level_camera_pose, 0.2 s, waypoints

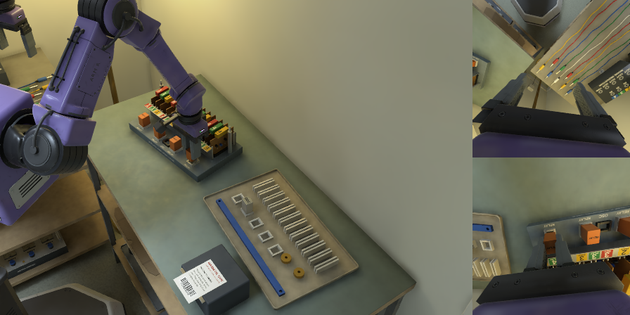R -122 947 1010, 0 100 0, -70 0 71, 21. L -628 752 1238, 0 100 0, -92 0 40, 94. Base. Camera 1018, 0 69 72, 100 0 0
R470737503500600500430500571021 L343688559500600500408500540094 B500500500

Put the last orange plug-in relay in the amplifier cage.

R470740502500600500430500571009
